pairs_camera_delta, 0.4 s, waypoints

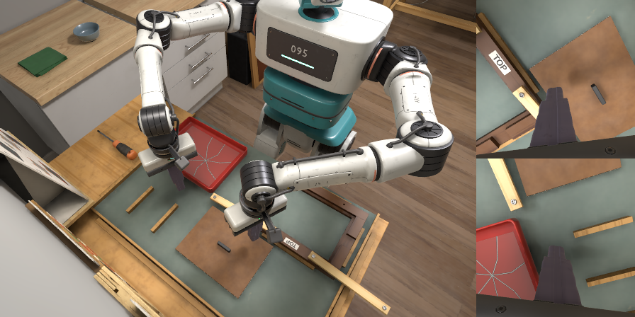R -163 73 850, 4 59 80, -87 41 -26, 0. L 38 190 760, 1 58 82, -87 40 -28, 0. Base. Camera 798, -2 -59 -81

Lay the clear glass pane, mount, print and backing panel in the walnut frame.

R: position x=+20 y=+53 z=-37 rotation rx=-0.9 ry=-11.0 rz=-14.5 grip=+1 | L: position x=+17 y=+51 z=-35 rotation rx=-0.6 ry=-10.6 rz=-15.0 | base forward=+0 left=+0 turn_left=+0.0
